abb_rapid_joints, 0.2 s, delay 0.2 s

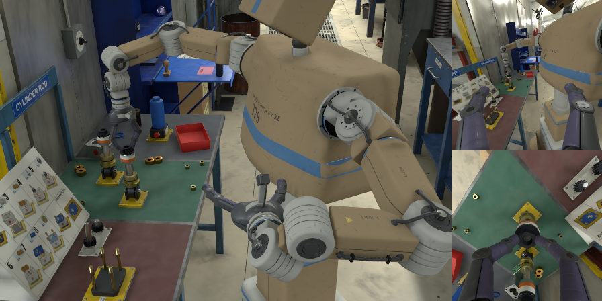R joints 97 68 -112 75 -76 7 85, 348 -560 222, -1 0 -100, 98 20 -1, 25, tips 0 -20 146, 0 21 146. L joints 41 73 -29 102 -67 73 125, 280 256 485, -22 -97 -7, -97 23 -6, 126, tips 0 75 146, 0 -74 147. Torso joints 673. Base. Camera 641 1046 1013, -34 -82 -46, -92 39 -3
T_ROB_R: MoveAbsJ [97.2,68.5,-111.5,74.7,-76.5,6.7,84.8], vmax, fine, tool0;
T_ROB_R: g_MoveTo 24.8;
T_ROB_R: Set_thumb [0.0,-20.4,145.7];
T_ROB_R: Set_index [0.0,21.0,145.7];
T_ROB_L: MoveAbsJ [41.2,73.0,-29.1,102.5,-66.8,72.6,125.0], vmax, fine, tool0;
T_ROB_L: g_MoveTo 126.1;
T_ROB_L: Set_thumb [0.0,74.6,146.0];
T_ROB_L: Set_index [0.0,-74.1,146.5];
Set_torso [672.6];
Set_base [0.0,0.0,0.0];

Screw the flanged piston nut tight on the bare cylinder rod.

T_ROB_R: MoveAbsJ [97.0,68.5,-111.6,75.2,-75.7,6.2,136.1], vmax, fine, tool0;
T_ROB_R: g_MoveTo 9.7;
T_ROB_R: Set_thumb [0.0,-6.6,140.7];
T_ROB_R: Set_index [0.0,2.9,139.7];
T_ROB_L: MoveAbsJ [41.4,73.2,-29.8,102.5,-66.2,72.8,125.1], vmax, fine, tool0;
Set_base [0.0,-0.1,0.0];
